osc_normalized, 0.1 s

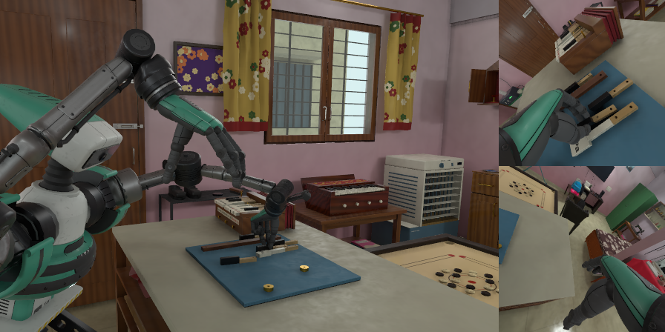R 482 -241 358, 0 0 -100, 100 0 0, 96, tips 15 -12 123, 21 106 124, 4 106 125, -13 107 122, -28 104 102. L 582 386 40, 1 1 -100, 52 -85 0, 10, tips 15 -33 125, 24 -57 126, 7 -58 126, -9 -40 65, -21 -39 59. Base. Camera 604 -878 466, -7 99 -13, 100 7 2

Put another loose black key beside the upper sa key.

[0.000, 0.000, 0.000, 0.000, 0.000, 0.000, -1.00, 0.000, 0.000, 0.000, 0.000, 0.000, 0.000, 0.000, 0.000, 0.000, 0.000, 0.000, 0.000, 0.000, 0.000, 0.000, 0.000, 0.000, 0.000, 0.000, 0.000, 0.000, 1.00, -0.001, -0.015, -0.005, 0.000, 0.000, 0.000, 0.000, 0.000, 0.000, -0.006, 0.000, -0.020, 0.000, -0.005, -0.010, 0.000, 0.000, 0.000]
